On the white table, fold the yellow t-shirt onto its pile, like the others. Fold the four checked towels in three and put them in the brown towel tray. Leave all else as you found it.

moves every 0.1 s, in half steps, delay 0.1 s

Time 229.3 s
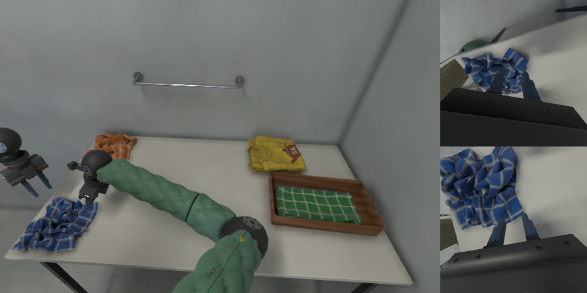C540 R385671382459591503506500600035e519633323 L343662384514599490557500582034e230569333

R495512498 L503524497501532503500
R495510498501500503500 L503520497501530503500
R496508498501500503500 L503516497501524503500
R497506497 L503512497502518501500
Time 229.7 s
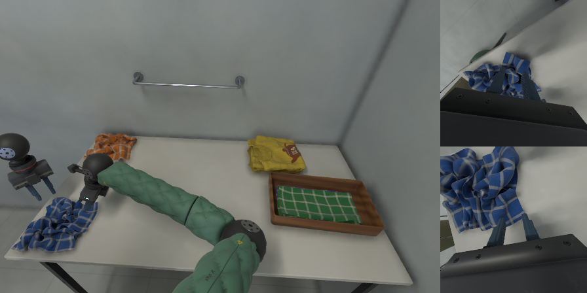C540 R383674382457590502505500600035e518635322 L344668384510599489574500567034e233569338

R497502497 L503508499502512501500
L501502498500508500500
hold
hold
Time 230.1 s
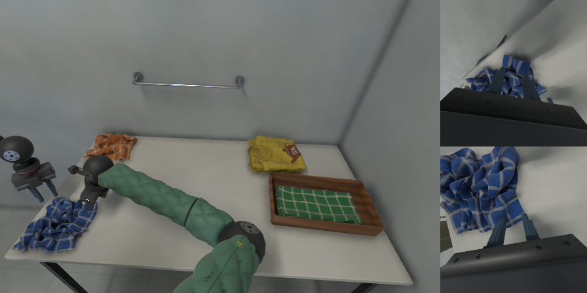C540 R383675382456590502505500600035e518636321 L344671384508599488581500559034e234569341

R499502497 L501506498
R498506499 L502514496502500501500
R496510498 L500522496
R495512498 L500526496
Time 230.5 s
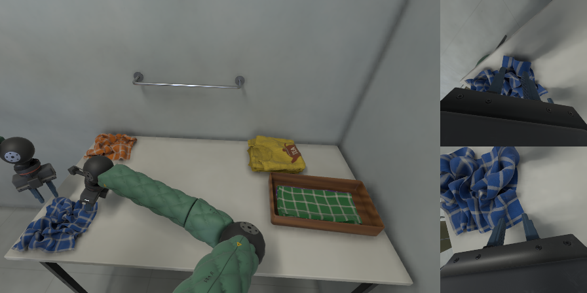C540 R383676382456590502505500600035e518637321 L344672384508599488581500558034e234569342

R495514498 L500530496
R496514500499502502500 L500530496
R496512500 L502524496
R496508498 L502516496502500501500
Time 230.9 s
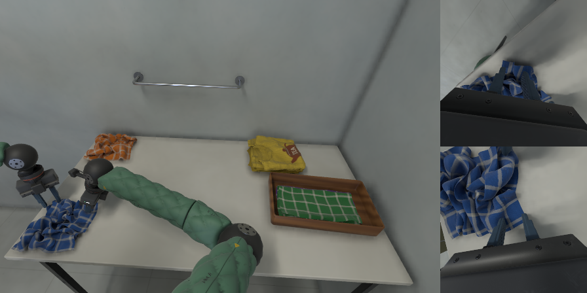C540 R381680382456590502506500600035e516638321 L344679384508599489581500558034e236569345

L501508498
hold
hold
hold
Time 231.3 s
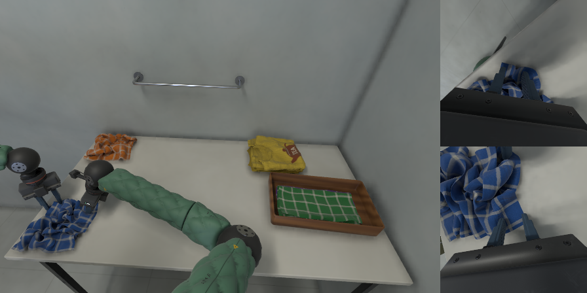C540 R381681382456590502506500600035e516639320 L344682384508599489581500558034e237569346

R501498498 L502498496
R501500498 L502500496
R501502498 L499502497
R502502496 L499502497
R502502496 L501502498
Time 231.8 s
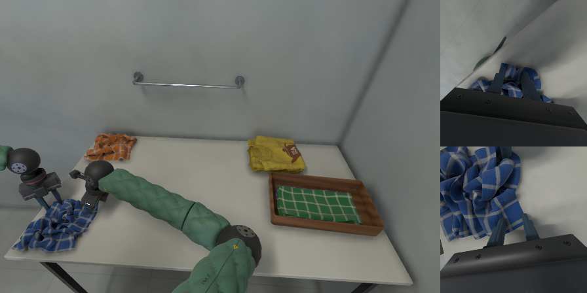C540 R381682382456590502506500600035e516639320 L344683384508599489581500558034e237569346

R499502497
R499502497 L501502498
R501504498
L502502496
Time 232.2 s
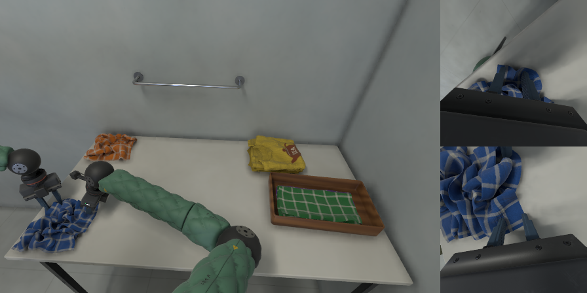C540 R381683382456590502506500600035e516640320 L344684384508599489581500558034e237569347

hold
R501504498501500498500
hold
hold
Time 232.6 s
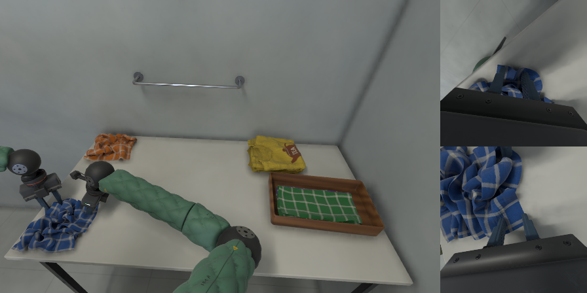C540 R381683382456590502506501600035e515639320 L344684384508599489581500558034e237569347

R502504496500500500496 L501500498500500500495
R500502496
R501502494503500499494 L503502499500500500490
R501502494
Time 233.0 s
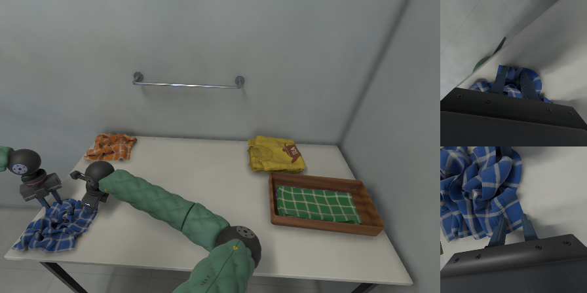C540 R381683382456590502506501600031e515640320 L344684384508599489581500558029e237569347

R501502494500500500495 L503500499500500500496
R501502494500500500500
R501502494501500498495 L503502499500500500495
L504502500
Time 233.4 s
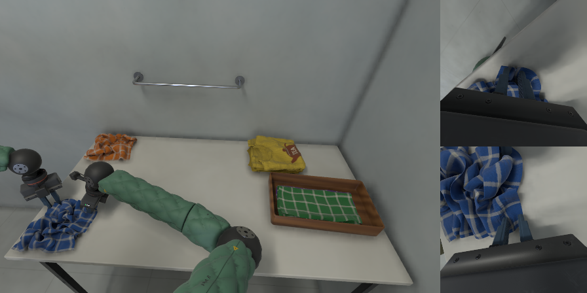C540 R381683381456590502506501600020e516640320 L345684384508599489581500559020e238570347

R501502494502500501495 L503500499500500500495
R501502494 L503500497
R501502494500500500495 L503500497500500500495
R500502491501500498495 L503502499500500500495
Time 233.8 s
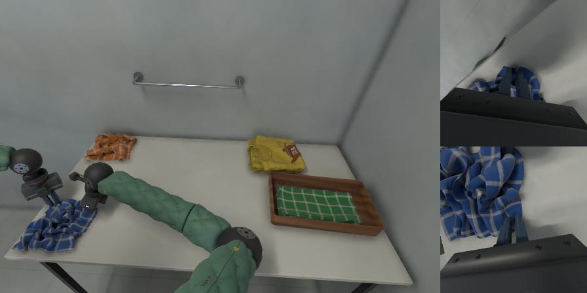C540 R381683380455590503506500600010e516640320 L345684385508599489581500559011e238570348

L503502499
R500504496500500500500
hold
L501500498
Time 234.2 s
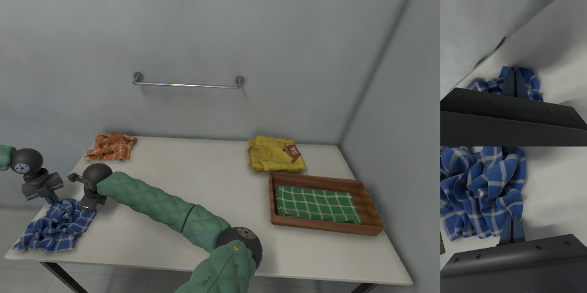C540 R380683380456590502506500600003e516640320 L345684385507599489581500559003e238570349

R501502498
hold
L502500496
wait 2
R502496505501500498500 L501492503503502499500
R504486515502500496500 L500482511
R505474524502500495500 L499472517507502499500
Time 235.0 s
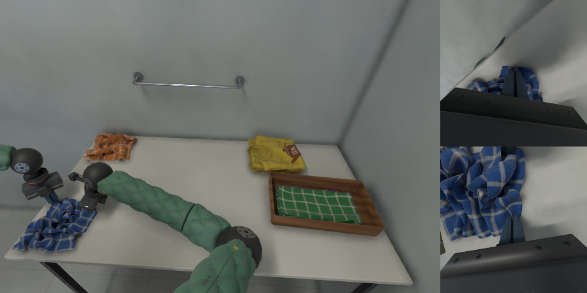C540 R381682381456590502506500600003e516640320 L345683386508599490582499558003e238570348

R507466529503500493500 L499462522510504498500
R508456536504500491500 L499454526510506498500
R508450541504500491500 L497448531512506497500
R510440546504500491500 L496438538514506498500
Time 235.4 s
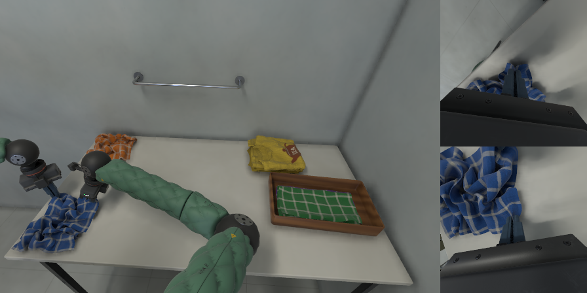C540 R382675388462592504506498600003e514633325 L345675391509600496583494555003e236569345

R511434549504500491500 L495430541512506497500
R515428550504500495500 L495426546510508498500
R516428549505500498500 L495428546506508496500
R516426547 L495426546505506498500
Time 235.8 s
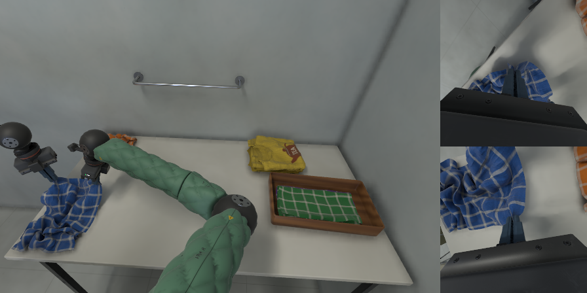C540 R385661399466594507506495600003e513622332 L344661401511599504586488550003e233568340

R516422542504500500500 L493424545505506498500
R518420539504500500500 L493422541505506498500e500506496
R517418531504500500500 L493418536505506498500
R515416524506500501500e494462517 L492416527507508499500
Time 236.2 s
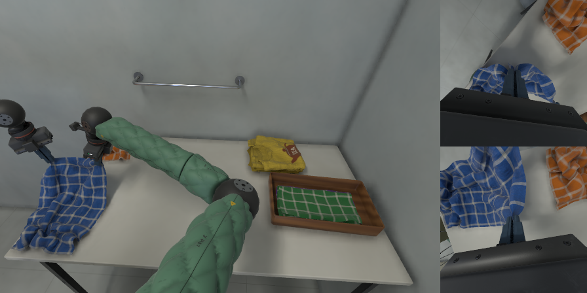C540 R389645409466594509506492600003e513612337 L342645411514599507588485545003e232568337

R518414519506500501500e498464514 L494416519507508499500
R518414514506500501500e498460514 L495414515506508501500
R517412512507500499500e498458514 L494412513508508501500
R517412510507500499500e501454513 L495410511508508501500
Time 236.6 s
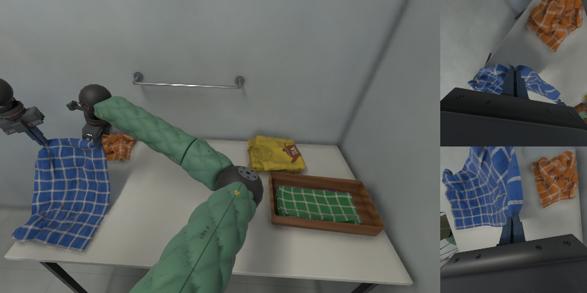C540 R392627413466593513506488599003e515604339 L341627416515598511590482539003e231568335

R520412509506500501500e503452512 L498412510506506501500
R522412510506500501500e502458510 L503412512506506501500
R524410511506500501500 L508412512508506501500
R523414508505500498500 L513414510508506501500
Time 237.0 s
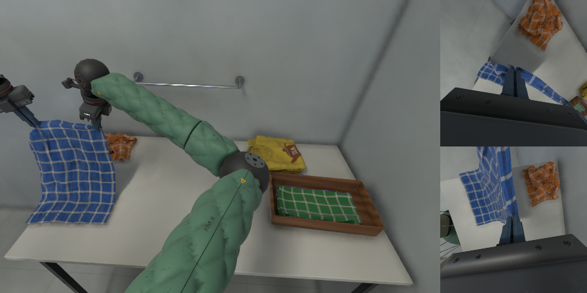C540 R396609416467593518506483598003e517593341 L341608419515598515592481534003e231568335

R525412509505500498500 L518414508506506501500
R526416510506500501500 L523416508506506501500
R533416510506500501500 L528416510506504501500
R541422512507502499500 L538420513508504501500
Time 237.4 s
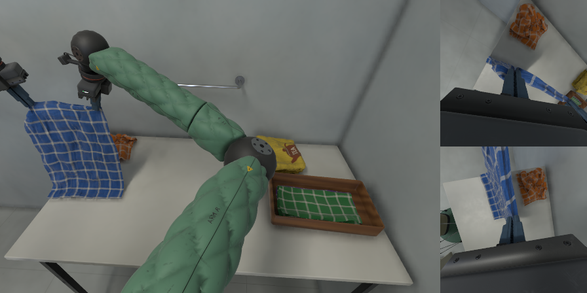C540 R401591418466592522505479598003e520583342 L345591421516597520594479528003e234566341

R549428518507502499500 L547428517508506501500
R562440523507500499500 L557438523507506503500
R573452528 L566452529505506502500
R580464531504500500500e525492487 L574462531505504502500
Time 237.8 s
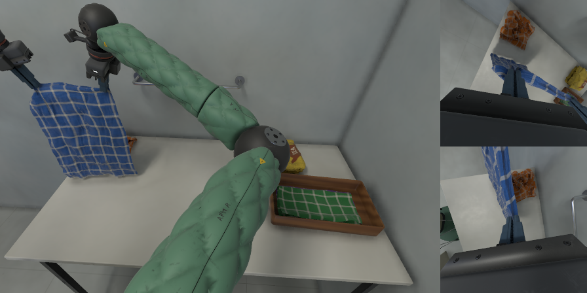C540 R412577422467591526505474597003e525575340 L356577426516596524595479523003e241561352

R583470530e524496486 L576470532506504501500e556470571
R583476530505502498500e524498486 L577474530506504501500
R581478530 L577476530505504502500
R585480529503500497500 L579480529504504502500
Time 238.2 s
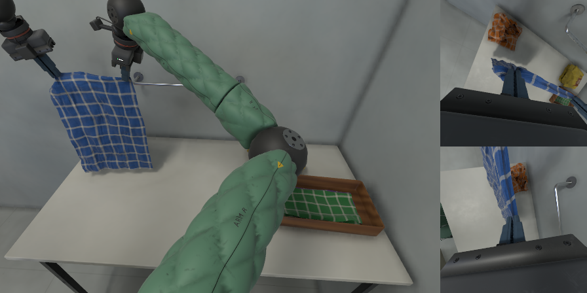C540 R428571430467590529506472596003e532572337 L372571433516595527596479519003e251555366

R585486529503500499500 L579486529504502502500
R587490530504500500500 L581490530506502501500
R588496528 L581494530506504501500
R587498526503502499500 L582496528
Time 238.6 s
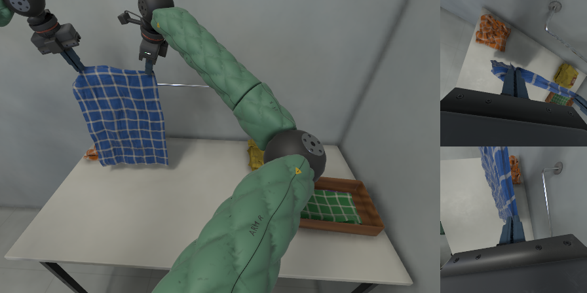C540 R446569436467589530505469595003e538571332 L389568439516594529597479515003e264549379

R589498527 L582498528e576478556
R589498527 L581500525502498501500
R590498525503500499500 L581498525
R588498524503500497500 L581500525
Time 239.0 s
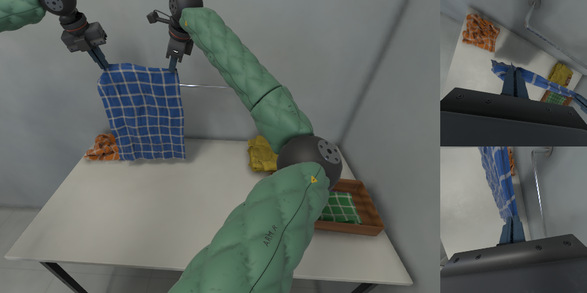C540 R464569442467589531505469595003e544571328 L407568445516594530597479514003e279545390

R590502525 L583500524504500502500
R591502523 L583500524
R591502523503502499500 L585502525
R591504523 L584504522e588488539
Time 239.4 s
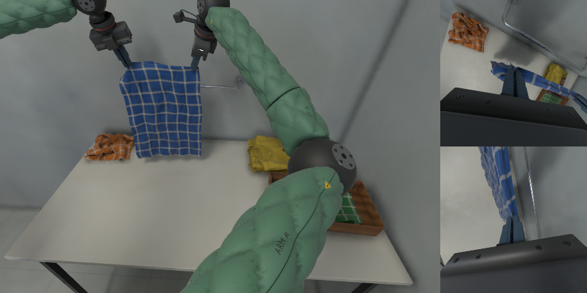C540 R482569447467589532505468594003e549571325 L425568451516594531597479514003e295542399

R591504521 L582504521503498499500
R582504517 L575502518
R572504515 L565506516
R562504512503502497500 L555506514502500501500
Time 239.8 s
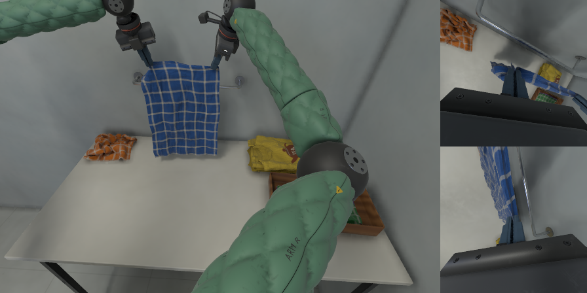C540 R499570452467588533505467594003e552570322 L442569455517593532597478514003e310539405

R552504510 L546504510
R543504506 L536502507
R534502502 L528502506502498501500
R522500499 L516502503
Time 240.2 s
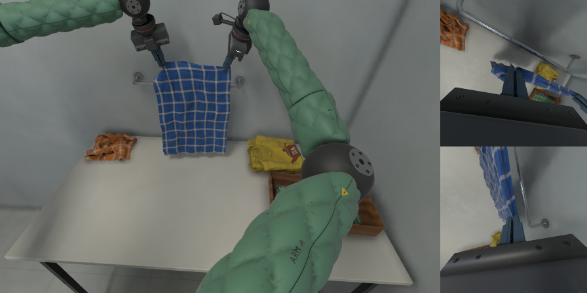C540 R508571454467588534506465594003e553569321 L452570458517593532597478514003e320539408

hold
hold
hold
R503500497
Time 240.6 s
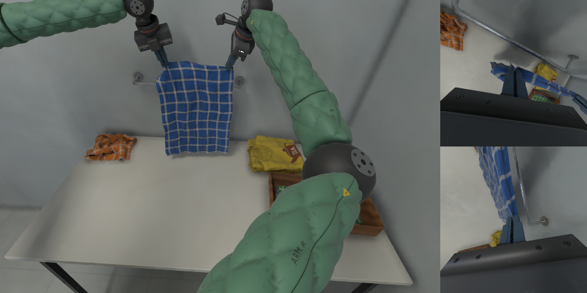C540 R510571454468588535506465594003e554569320 L453570458517593533597478514003e322539409

hold
hold
hold
hold
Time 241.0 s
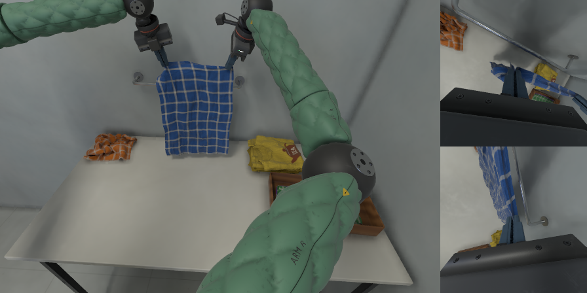C540 R510571455468588535506465594003e553569320 L453570458517593533597478514003e322539409

hold
hold
hold
hold
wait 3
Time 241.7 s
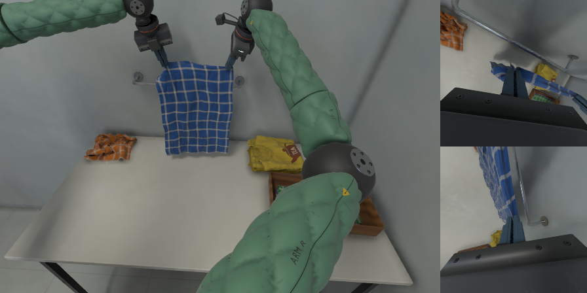C540 R510571455468588535506465594003e553569320 L453570458517593533597478514003e322539409

hold
hold
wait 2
R503512497 L497514497
R502526496 L497528497e511510505
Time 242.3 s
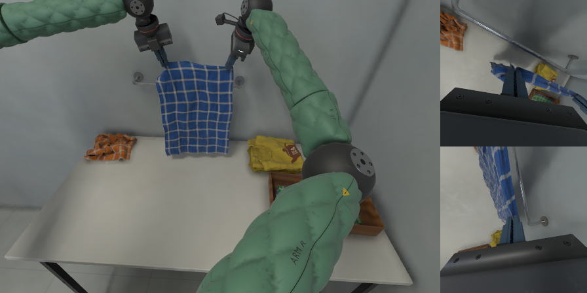C540 R510571455468588535506465594003e553569320 L453570458517593533597478514003e322539409

R501540494 L497542497e510520507
R500548489 L498552490e512524508
R500558476 L498560475
R501564459 L497562462
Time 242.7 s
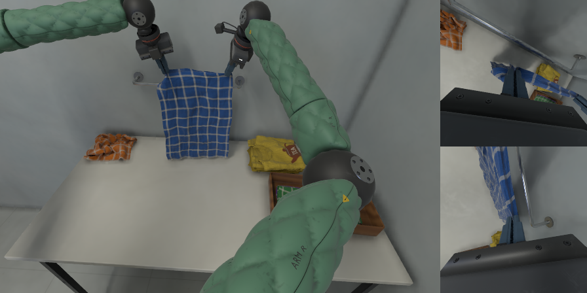C540 R509578454468588535506465594003e555574319 L453579457516593533597478514003e321541409

R502562442498500499500 L497562444501500503500
R500564432 L498564431
R501564430e526562457 L496562430
R499568428 L494566430
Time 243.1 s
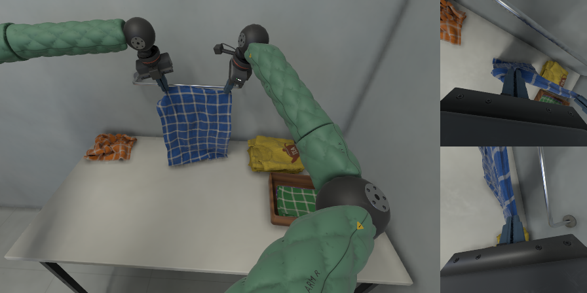C540 R509591444468588534505466594003e562583310 L453592447516593533597479514003e319546409

R499568428 L496564430
R499566428 L497564429e506528505
R499564429 L497562429e506526505
R499566428 L495562428e506530505
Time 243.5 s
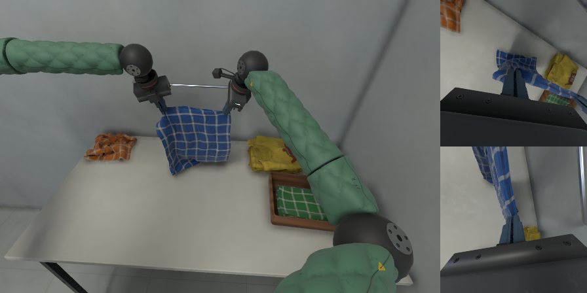C540 R508605429468588534506466594003e569594298 L452605432516593533597479514003e316552409

R500566426 L496564426e508532506
R500566426 L497564429e515530507
R499564428 L497562429
R499564429 L497562429
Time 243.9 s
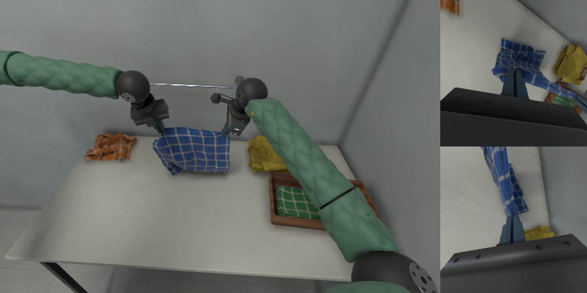C540 R507618414468588534505466594003e575602284 L451619418516593533597479514003e316557409

R499566428 L495566428
R499566429 L496564430
R497568429 L494566430
R499568429 L495566432
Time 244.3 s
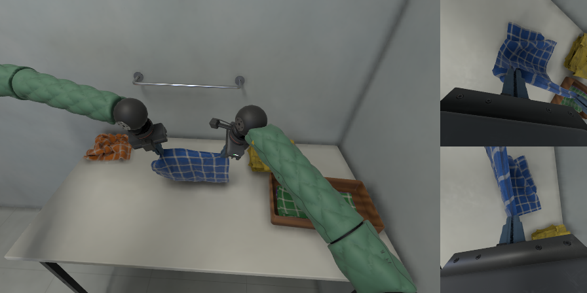C540 R506632400468588534506466594003e579609271 L450632403516593533597479514003e319563410

R498568431 L495566432e530538507
R498568431 L496566430e530540507
R498568431 L494570430e532542506
R500568432 L495568432e531548505
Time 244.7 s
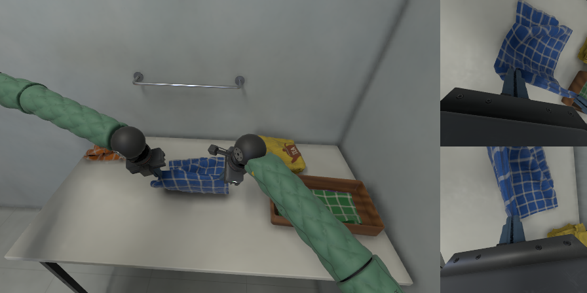C540 R506646386468588534505466594003e582615257 L449646389516593533597479514003e324571411

R498568431 L494568434e534554502
R496568430 L493566431e534552502
R496568430 L493566431
R496566430 L493566431
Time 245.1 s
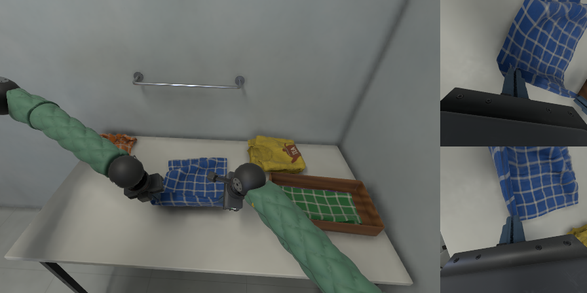C540 R505660372468588534506466594003e583619243 L449660375516593533597479514003e330581412

R497560433 L493560431
R496556435 L494554436
R496548441 L494548445
R498540451 L493540451
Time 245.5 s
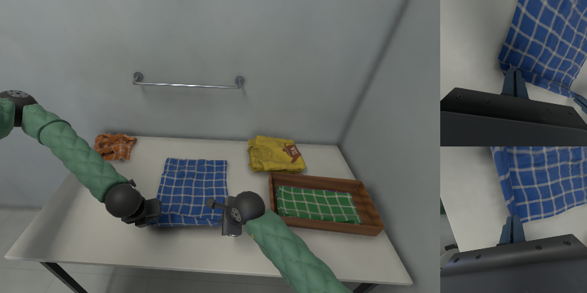C540 R504673359468588534506466594003e584621230 L448673362516593533597479514003e338592411

R497530462 L494530460
R498522471 L494522469
R499512482 L494512484
hold
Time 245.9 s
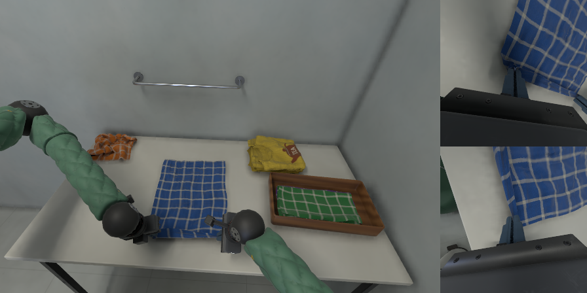C540 R504679351468588534506466594003e584622223 L447680354516593533597479514003e342599410

hold
hold
R499498493496500498520 L496496494496498500519
R498494490494500499500 L495494491492498499500
hold
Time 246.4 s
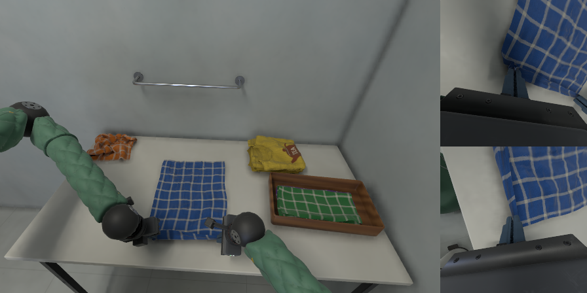C540 R504680349468589533505467594003e584622222 L447680353516593532597479514003e342600410

R498496495496500498512 L495496496497500501521
R499490493496500494500 L498488495497496501500
R500480491496502489505 L497480492496490498526
R500472491494504484500 L495472491495486496500e497492501
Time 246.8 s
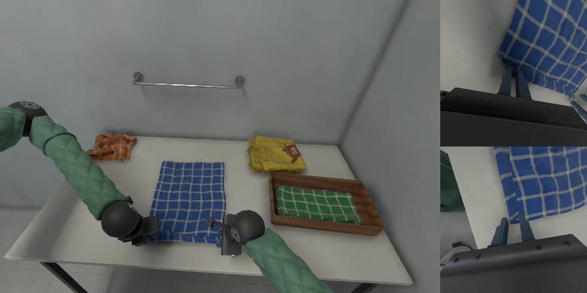C540 R504679348469590530505470595024e584621223 L447679352515594529596479516021e341600410

R498466490491502481505 L493466490493482497505
R501466494488502477500 L494466495491478496500
R501470498487504475500 L492472499489472495500
R500476504488504477500 L491480505487470494500
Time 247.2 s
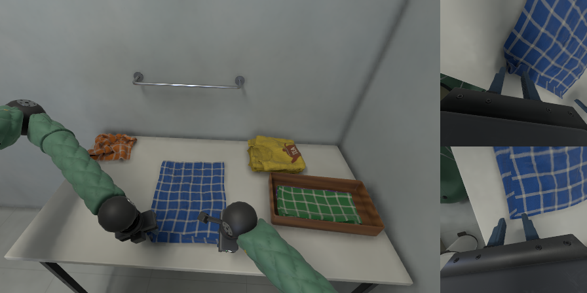C540 R504673347482595525503475597034e585619229 L446672350514595527593478530034e340598410

R498486510490504483500 L493486510488470492500
R499490517493502486500 L493488516488468492500
R498490523493502486503 L490490522487468494503
R501490527493502486500 L490492528487468494500
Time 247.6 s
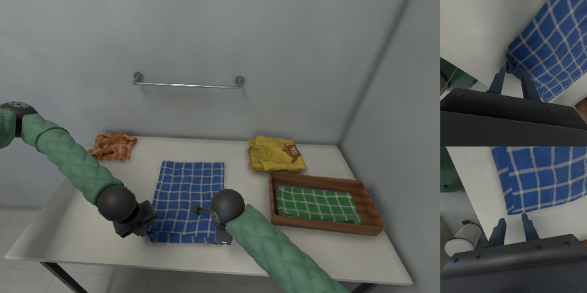C540 R505670349496598518503482598034e584619239 L445669352513597521582478552034e334600409

R500492530494502484504 L490492533487468494504
R501492533494502484500 L492494533487468494500
R498492534493502486500 L492494533488470492500
R500492535493502486500 L492494533488470492500
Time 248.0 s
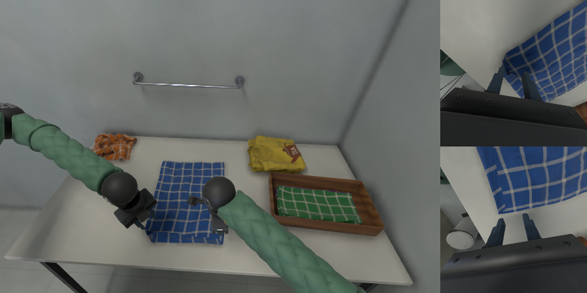C540 R505668355506599513503486599038e581619251 L444668359512598514567481572038e325600407

R500494530493502486500 L492494533489468495500e468496492
R500496529494504484503 L493496530489468495500e473500492
R500498529493502486500 L494500528487470494503e474502490
R500504529493502486500 L494504528488470492500
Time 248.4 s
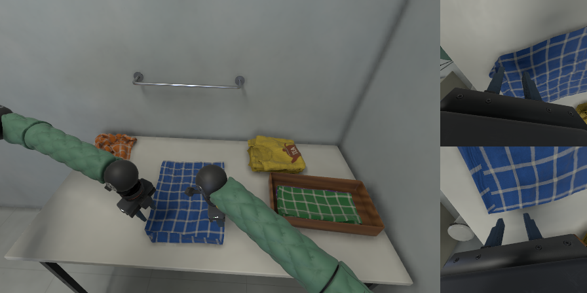C540 R506668363517598508504491600041e578619263 L442667367514599509548486587038e317600405

R500508529495502487500 L494508528488470492500
R500514529495502487500e477496551 L496514529487468494500
R501516527493502486500e483482554 L496516529489470495500
R501516522494502489500e486476551 L497518523491474496500
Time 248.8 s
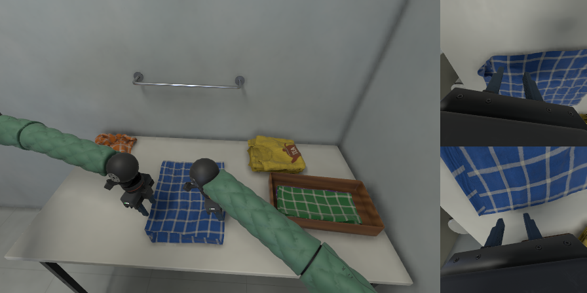C540 R506670369526596502504496600041e574618273 L441670373517598502526493596041e310602402

R501516518495502491500e488482541 L499516517492478494500
R502512514497502492500e489490530 L499512513494482495500
R501508507 L499510508496486498500
R499504502 L501504503498492499500
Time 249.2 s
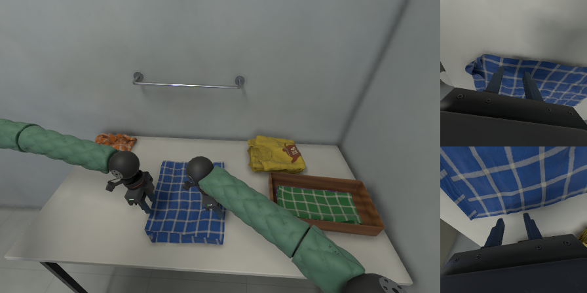C540 R506674374534594498506500600041e572614282 L441674378520598499509499600041e306604400

R501500498
hold
hold
hold
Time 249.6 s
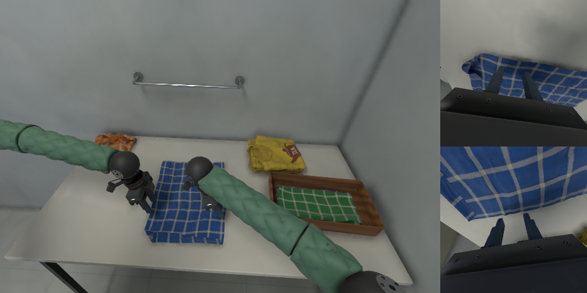C540 R506674375534594498506500600041e571614282 L441675379521598499505500600041e306604400

hold
R499498497
hold
hold
R501498498
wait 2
R500502496 L501502494
R501508494 L502508490
R501514492 L504514486
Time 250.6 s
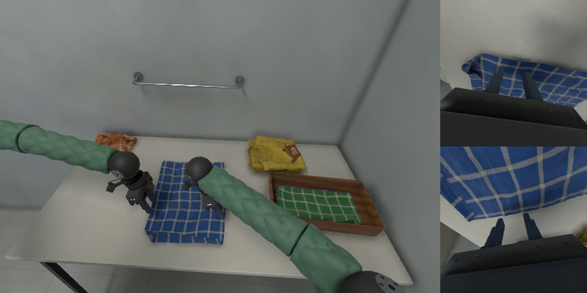C540 R506675375534594498506500600041e571615282 L441675378521598499505500600041e306605400

R503516493 L505516485
R501518492 L504520482
R501518492 L506518483500502500500
R501516492 L505514485
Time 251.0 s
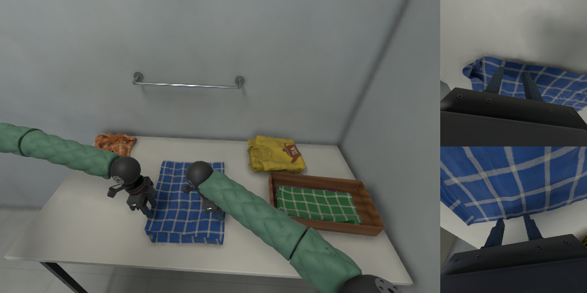C540 R506679373534594498506500600041e571616281 L441679376521598499505500600041e307607399

R501510494 L503510488
R500504496 L503506493
hold
hold
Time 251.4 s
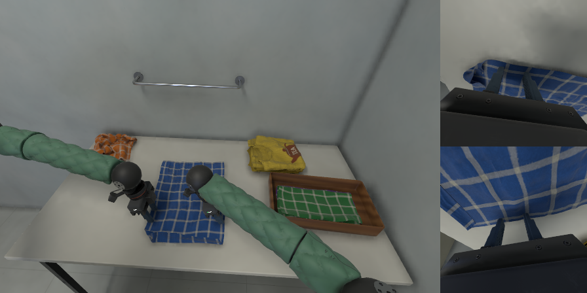C540 R506682372534594498506500600041e571617280 L442682374521598498506500600041e308609399

L499496497
hold
hold
R501498498 L501498498
R501500498 L501500498
